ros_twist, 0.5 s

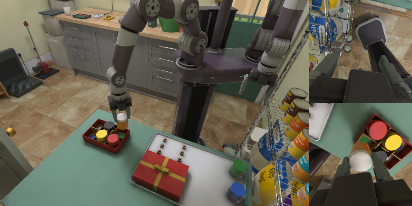R 185 -535 154, 0 1 -100, 20 -98 -1, 52. L 252 68 277, -1 0 -100, -56 -83 0, 94. Base. Camera 794 -519 738, -75 17 -64, 19 98 4

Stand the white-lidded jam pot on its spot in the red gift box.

right_twist: {linear: {x: -0.111, y: -0.191, z: -0.006}, angular: {x: 0.00, y: 0.00, z: 0.00}}
right_gripper: {position: 0.042}
left_twist: {linear: {x: -0.001, y: 0.000, z: 0.000}, angular: {x: 0.00, y: 0.00, z: 0.00}}
left_gripper: {position: 0.094}
cmd_vel: {linear: {x: 0.000, y: 0.000}, angular: {z: 0.000}}
